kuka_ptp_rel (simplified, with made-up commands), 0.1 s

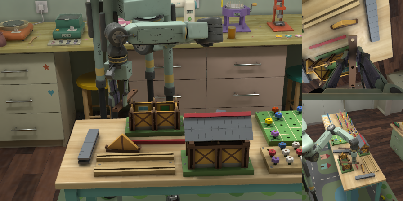R joints -25 106 77 116 70 94 -52, 561 -244 152, 0 0 -100, -66 -75 0, 21. Torso joints 584. Base. Camera 2012 -675 831, -85 32 -41, 37 93 -3

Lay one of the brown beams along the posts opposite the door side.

PTP_REL {A1 -0.59, A2 -0.45, A3 -0.66, A4 0.42, A5 0.08, A6 0.60, A7 4.01}
GRIP(9.0)
